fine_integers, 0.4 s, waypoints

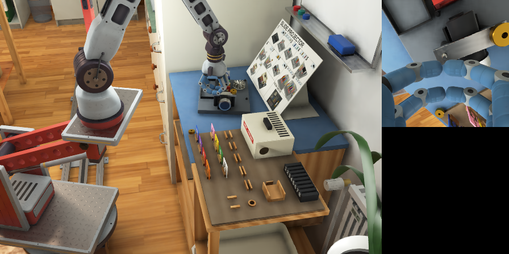R 681 222 102, 1 1 -100, 96 -27 0, 1, tips 18 -10 131, 18 6 130, -18 8 130, -18 -8 130. Base. Camera 821 -1081 924, -14 78 -61, 99 17 -1
68081,22207,10218,-25034,-18919,-155,62,1796,-1035,13066,1842,627,13021,-1842,770,13007,-1842,-783,13024,0,0,0

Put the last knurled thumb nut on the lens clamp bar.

65001,16593,10218,-23106,-22148,587,3967,1796,-2835,13066,1842,2728,13054,-1842,2870,13007,-1842,-2883,13024,0,-2,-3
